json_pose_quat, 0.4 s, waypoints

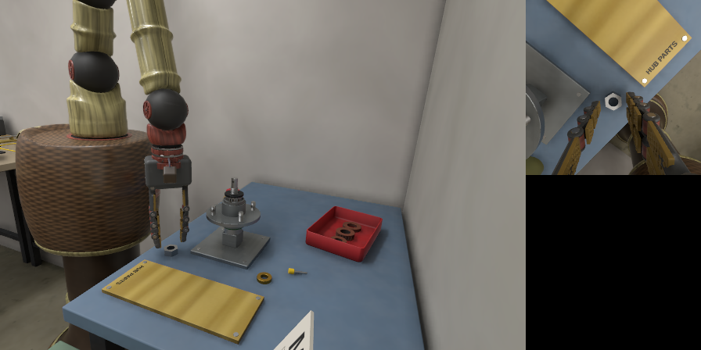R 339 -330 50, 0 0 -100, -93 -36 0, 42. Base. Camera 522 -939 378, 3 96 -28, 100 -2 6
{"arm": {"position": [0.339, -0.330, 0.050], "rotation": [0.001, -0.824, 0.566, 0.002], "gripper": 0.042}, "base": [0.000, 0.000, 0.000]}

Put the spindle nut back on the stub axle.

{"arm": {"position": [0.340, -0.331, 0.023]}}
